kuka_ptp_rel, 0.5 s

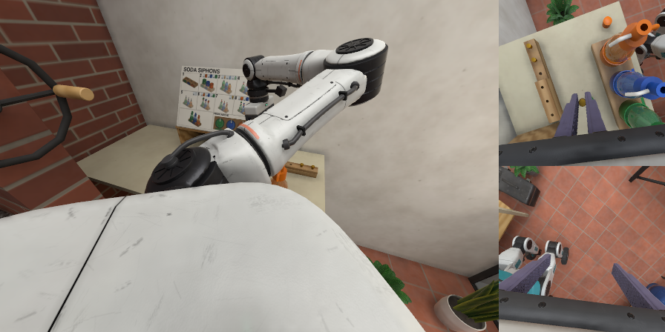R joints 18 109 14 129 -55 102 -138, 264 -352 298, 0 0 -100, 0 -100 0, 128. L joints 111 20 88 95 76 92 25, 249 617 197, 14 -11 -98, -65 -76 -1, 14. Torso joints 312. Base. Head 79 38. Camera 86 84 533, 15 77 -62, 98 -19 0

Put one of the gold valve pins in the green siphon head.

R: PTP_REL {A1 0.05, A2 -0.04, A3 -0.03, A4 0.01, A5 -0.01, A6 0.03, A7 0.01}
L: PTP_REL {A1 9.14, A2 2.27, A3 -16.10, A4 11.79, A5 -12.15, A6 4.64, A7 -18.48}
L: GRIP(6.6)
